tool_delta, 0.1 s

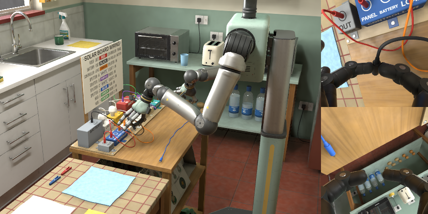R 168 843 2207, -2 81 59, -78 -38 50, 20, tips 0 -19 129, 23 103 129, 0 19 130, -23 95 135. L -133 823 1782, -42 90 -5, 63 33 70, 6, tips 0 15 129, 23 -78 145, 0 -9 131, -23 -78 145. Base. Camera 947, 0 37 93, 100 -1 0

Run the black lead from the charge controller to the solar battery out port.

R500500500t500500500i500500500m500501500r500505496 L531494501504510484494t500494497i500500500m500510495r500500500 B500500500
